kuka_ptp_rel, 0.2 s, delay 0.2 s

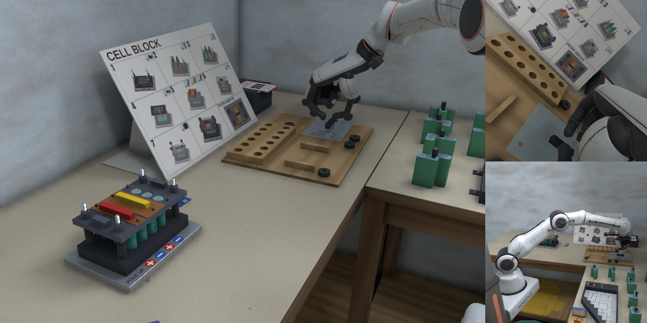R joints 53 51 55 19 65 -98, 615 -557 44, 2 -12 -99, 99 15 0, 3, tips 24 49 155, 26 85 157, 9 62 105, -14 57 94, -30 56 84. Torso joints 395. Base. Camera 173 497 469, 51 -74 -44, -83 -56 0

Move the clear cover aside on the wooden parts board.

GRIP(2.8)
